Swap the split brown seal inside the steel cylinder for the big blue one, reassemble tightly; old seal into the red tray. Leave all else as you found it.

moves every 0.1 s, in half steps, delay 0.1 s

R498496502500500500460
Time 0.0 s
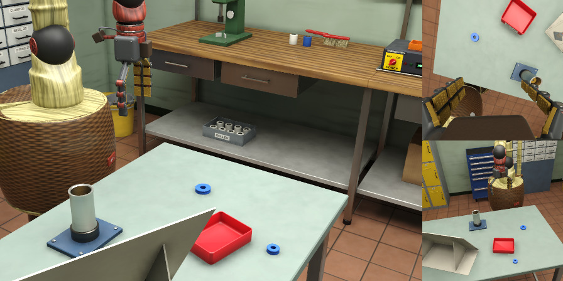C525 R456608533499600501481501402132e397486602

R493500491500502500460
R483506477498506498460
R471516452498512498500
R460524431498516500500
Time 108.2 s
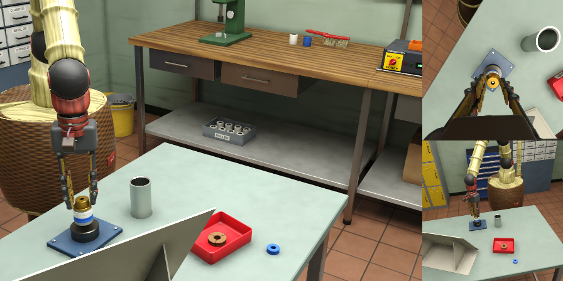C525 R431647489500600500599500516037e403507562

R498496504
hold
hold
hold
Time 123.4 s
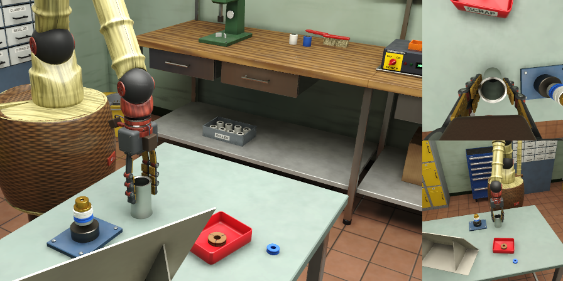C525 R460660518500600500443500418054e420508571

R496478500
R494454498
R485426487
R470410476
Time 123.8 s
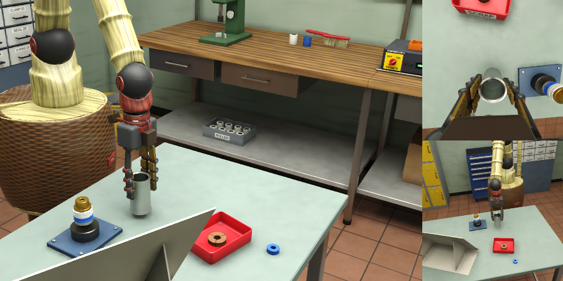C525 R460654517500600500444500417054e418507572

R455412459
R443422446
R436438440
R436444436
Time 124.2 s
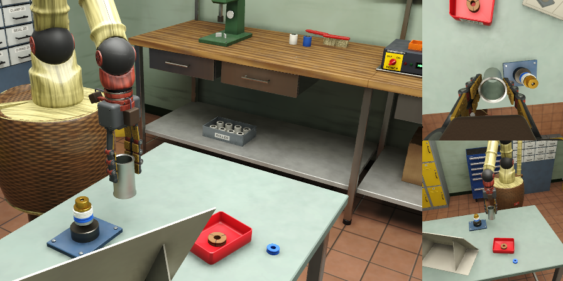C525 R449637507501600500444501417054e408499575

R434448436
R432452437
R438466442
R447486450
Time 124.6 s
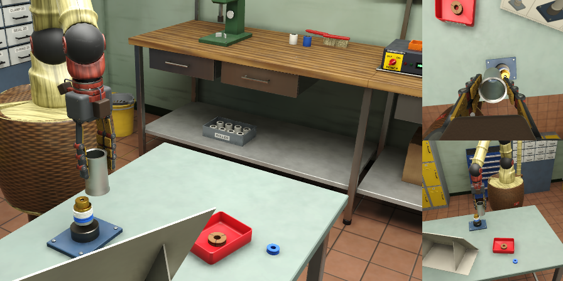C525 R437630495500600501444501417054e403498573

R466502468
R485512487
R496508500
hold
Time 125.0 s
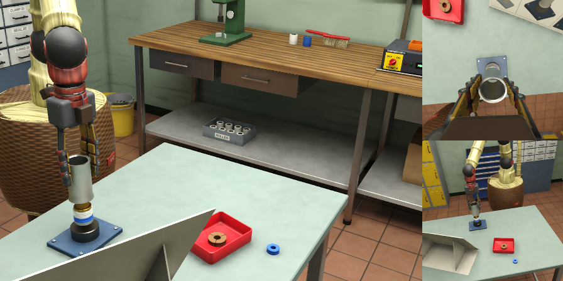C525 R431631489500600500444500417054e401500569

hold
hold
R498512502
R500530500
